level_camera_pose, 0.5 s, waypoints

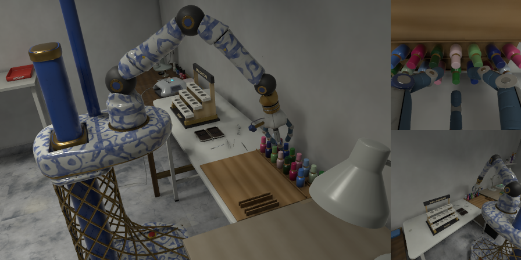R 263 656 1114, 25 96 9, 18 -13 98, 42, tips 0 -29 147, 25 15 146, -25 15 146. Base. Camera 778, -4 46 89, 100 9 0
R566664528525596509518487598042t500500500i500500500m500500500 B500500500

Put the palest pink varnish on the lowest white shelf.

R566668528526596508517487598041
